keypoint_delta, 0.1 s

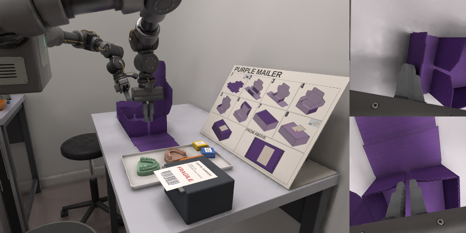R -100 259 817, 1 100 0, -92 0 -40, 9. L -227 274 1116, 37 89 -28, 28 -39 -87, 0. Base. Camera 330, 0 29 96, 100 0 0

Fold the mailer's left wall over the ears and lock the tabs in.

R501509499503501502495500499 L504519493498504506498502506 B500500500
